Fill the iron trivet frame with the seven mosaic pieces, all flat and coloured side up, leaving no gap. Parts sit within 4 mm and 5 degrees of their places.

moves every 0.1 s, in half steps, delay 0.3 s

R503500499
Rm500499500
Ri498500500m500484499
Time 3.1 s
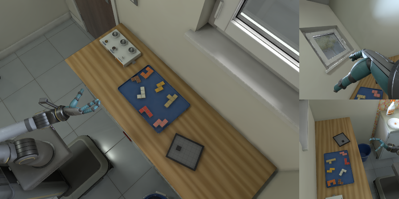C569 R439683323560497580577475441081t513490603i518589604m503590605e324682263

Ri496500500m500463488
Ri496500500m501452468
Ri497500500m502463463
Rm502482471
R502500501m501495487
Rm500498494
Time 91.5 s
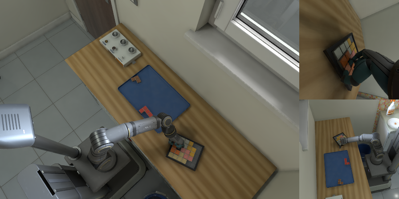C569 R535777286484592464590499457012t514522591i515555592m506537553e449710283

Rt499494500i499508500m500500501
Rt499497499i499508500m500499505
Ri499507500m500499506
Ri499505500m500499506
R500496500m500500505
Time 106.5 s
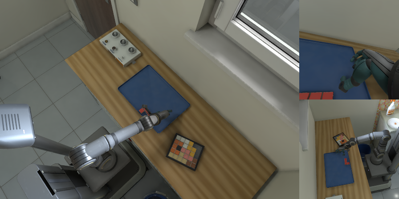C569 R512768335489591541596499529034t513507593i513571594m505537563e431707264

R459534506501466503500
R482522503501482503500
hold
hold
hold
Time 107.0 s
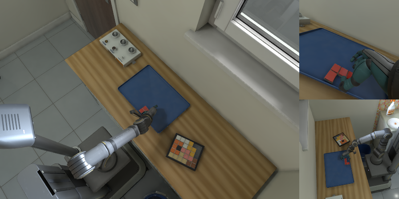C569 R498774338475590535580499559034t513507593i513571594m505537563e432708258

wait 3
R500504500t500505497i500496497
R499508502
R498510503i500496498
R499510506498500499500t501504499i501496500
R499510506t501504500i501495500
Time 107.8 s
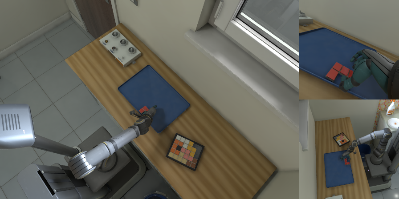C569 R497775338474590534580500560029t513511591i513568592m505537563e432708258

R499512506t500502500i500498500
R498514503t500505499i500495498m500500498
R500516500t500502500i500499500m501500500
R500512500t500502500i500495499m500500499
Rt501498500i500500501m500500501
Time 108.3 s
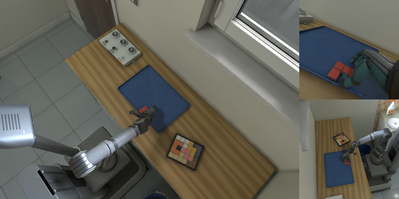C569 R497777339475591534580500560022t513516590i513563591m505537562e433708259

Rt501500500i500498500
Rt501499500i500502501
hold
hold
Rt500505500i500495500
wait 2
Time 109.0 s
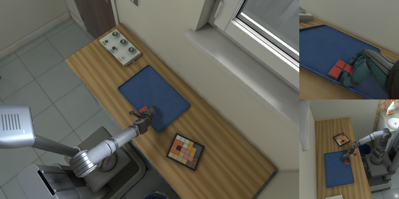C569 R496779339475591534580500560020t514516590i514562592m505537562e433708259

Ri501495500
Rt500502500i501495500
Ri500495500
Rt500498500i500499500
Rt500503499i501496498m500500499
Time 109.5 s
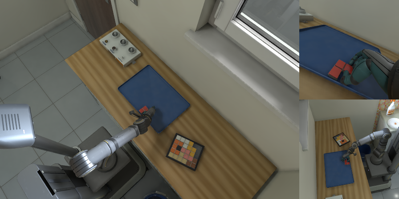C569 R496779339475591534580500560012t514522590i515555592m505537562e433708259

Rt501507497i502493496m500500497
Rt501510496i502490494
R503490499m500500497
R503470499500502500500t500511496i501488494m500500497
R513446489500510500500i502488494
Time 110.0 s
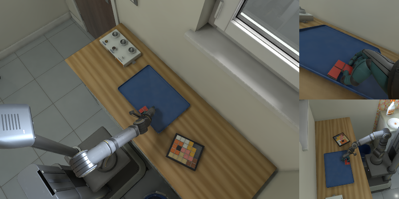C569 R496779339475591534580500560011t515522591i515554592m505537560e433708259

R533426473500522500500m500500497
R558430451500534500500
R582452431500540500500
R598478417500542500500t501511494m500500498
R606494410500544500500
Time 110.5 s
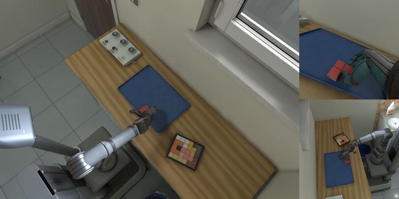C569 R501769335478591536585500552011t514521592i516554592m505537556e429708257

R607498408500544500500
R607500408500544500500m500501498
R607500408500544500500
R609500409500544500500
R609500409500546500500
